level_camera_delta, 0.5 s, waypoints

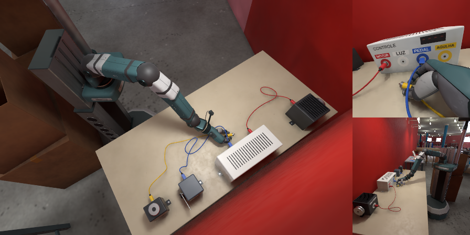R 199 1031 371, 75 61 26, 33 0 -94, 6, tips 16 31 125, 15 61 125, 6 43 74. Base. Camera 1844, -9 90 43, 100 10 0

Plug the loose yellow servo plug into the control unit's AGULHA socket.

R503501503500499501495t501516495i503484495m500500497 B500500500
